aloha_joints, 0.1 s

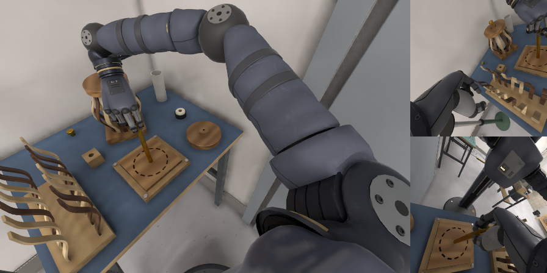R joints 109 16 -119 59 -34 105 51, 531 -125 215, 0 -1 -100, -97 24 0, 7, tips 15 35 124, 24 57 125, 6 58 125, -10 42 56, -22 42 51. L joints 90 59 -60 119 80 -87 39, 490 211 311, 0 0 -100, -95 32 0, 11, tips 15 -29 124, 15 -65 125, 6 -44 74, -10 -40 66, -22 -39 60. Torso joints 659. Base. Camera 113 -49 570, 53 -42 -73, -62 -79 0
[1.562, 1.033, -1.053, 2.084, 1.396, -1.523, 0.689, 0.11, 0.015, -0.029, 0.124, 0.015, -0.065, 0.125, 0.006, -0.044, 0.074, -0.010, -0.040, 0.066, -0.022, -0.039, 0.060, 1.896, 0.284, -2.075, 1.036, -0.599, 1.824, 0.893, 0.07, 0.015, 0.035, 0.124, 0.024, 0.057, 0.125, 0.006, 0.058, 0.125, -0.010, 0.042, 0.056, -0.022, 0.042, 0.051, 0.659, 0.000, 0.000, 0.000]

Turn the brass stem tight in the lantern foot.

[1.563, 1.033, -1.053, 2.082, 1.397, -1.524, 0.687, 0.11, 0.015, -0.029, 0.124, 0.015, -0.066, 0.125, 0.006, -0.044, 0.074, -0.010, -0.040, 0.066, -0.021, -0.039, 0.060, 1.947, 0.407, -2.120, 1.166, -0.477, 1.573, 1.227, 0.00, 0.017, 0.052, 0.118, 0.022, 0.048, 0.122, 0.006, 0.050, 0.121, -0.010, 0.042, 0.057, -0.021, 0.041, 0.051, 0.659, 0.000, 0.000, 0.000]
